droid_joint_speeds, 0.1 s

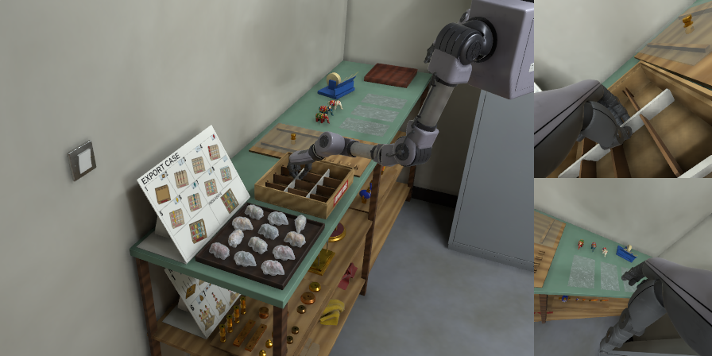R joints -47 140 122 8 -28 133, 507 -299 345, 0 0 -100, 100 0 0, 96, tips 15 -12 123, 26 105 124, 5 106 125, -16 106 122, -40 102 103. L joints 4 10 71 -17 -35 38, 513 401 38, 13 7 -99, -90 -41 -14, 4, tips 15 -37 123, 21 -57 125, 5 -55 125, -12 -43 55, -28 -40 51. Torso joints 670. Base. Camera -892 1474 1081, 72 -47 -51, -55 -83 0

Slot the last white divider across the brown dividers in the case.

[0.00, 0.00, 0.00, 0.00, 0.00, 0.00, 0.00, 0.000, 0.000, 0.000, 0.000, 0.000, 0.000, 0.000, 0.000, 0.000, 0.000, 0.000, 0.000, 0.000, 0.000, 0.000, -0.06, 0.03, 0.32, 0.12, -0.25, -0.12, 0.85, 0.000, 0.000, 0.000, 0.000, 0.000, 0.000, 0.000, 0.000, 0.000, 0.000, 0.006, 0.023, 0.005, 0.006, 0.022, 0.000, 0.000, 0.000, 0.00]
